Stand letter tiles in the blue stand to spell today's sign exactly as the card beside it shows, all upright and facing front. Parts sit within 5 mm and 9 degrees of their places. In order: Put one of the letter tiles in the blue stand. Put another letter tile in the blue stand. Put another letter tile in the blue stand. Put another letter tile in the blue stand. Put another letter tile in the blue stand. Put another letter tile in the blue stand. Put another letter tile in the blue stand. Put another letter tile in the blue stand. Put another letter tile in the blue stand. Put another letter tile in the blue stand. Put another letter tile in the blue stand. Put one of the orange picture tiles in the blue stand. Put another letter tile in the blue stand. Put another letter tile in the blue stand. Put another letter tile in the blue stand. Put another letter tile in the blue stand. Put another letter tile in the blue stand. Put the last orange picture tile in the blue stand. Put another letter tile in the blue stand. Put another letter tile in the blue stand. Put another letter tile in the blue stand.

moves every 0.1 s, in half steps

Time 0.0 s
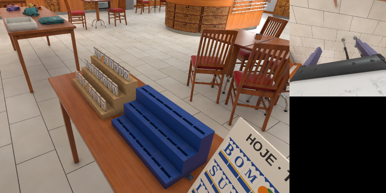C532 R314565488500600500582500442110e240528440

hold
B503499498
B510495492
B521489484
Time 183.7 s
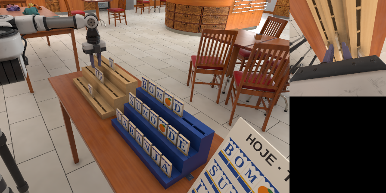C532 R437606498500600500583500556026e350550471

hold
hold
hold
hold
R500524500500502500500
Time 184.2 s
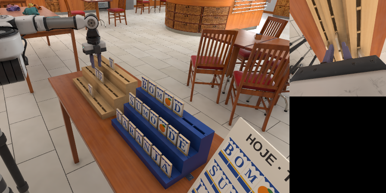C532 R437606498500600500583500556026e350550471

R502550501
R502562501
R500552500500500500474
R500532500
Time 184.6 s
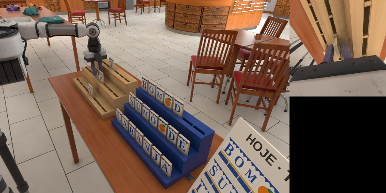C532 R437617498500600500584500555026e350555472

R500514500
hold
hold
hold
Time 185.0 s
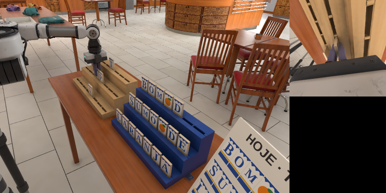C532 R437618498500600500583500555007e350556472

hold
hold
R500474500
R500444500
R498412499
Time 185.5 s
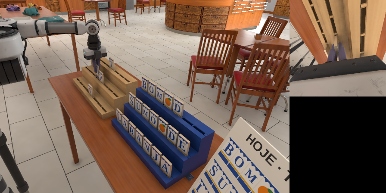C532 R437611498500600500584500555007e350554472

R500396500
R501388498
R509390491
R527402470
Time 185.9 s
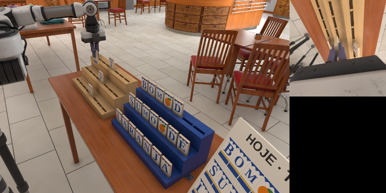C532 R438589497500600500583500555007e351543471

R547420449
R564444430
R571462420
R575474417
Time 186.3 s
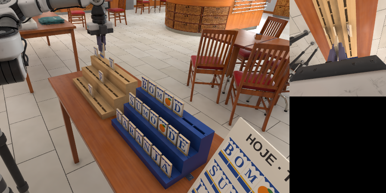C532 R451578482500600500583500555007e360534472

R575480416
R577484416
R577486416
R578486415
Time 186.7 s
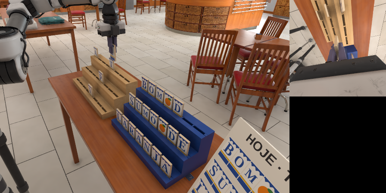C532 R466575465500600500583500555007e375529474

R576484414
R575484416
R575484416e595502503
R575484416e603508500
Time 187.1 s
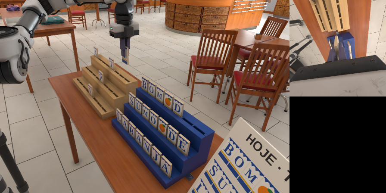C532 R482572448500600500583500555007e393525475

R577484416
R575484416
R576484414
R576484414e605508471
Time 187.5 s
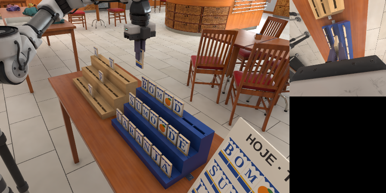C532 R497568430500600500583500555007e414523471

R577486416e607516467
R575486416
R575484416
R574484413
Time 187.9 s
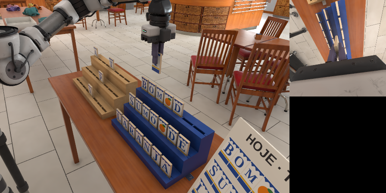C532 R512565413500600500583500555007e434524462

R575486416
R577488416
R577490416
R575502416
